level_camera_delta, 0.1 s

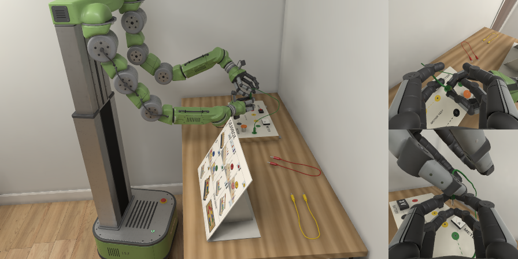R 249 809 1599, 71 9 70, 70 -22 -68, 7, tips 18 -13 146, 18 10 146, -18 6 146, -18 -4 146. L 253 745 1595, 60 53 -59, -70 0 -71, 34, tips 18 25 146, 18 -25 146, -18 -25 146, -18 25 146. Base. Camera 980, -2 51 86, 100 5 0

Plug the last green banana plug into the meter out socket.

R498501497514500502493t500510496i500485493m500485493r500515493 L500500500t500499500i500500500m500500500r500500500 B500500500
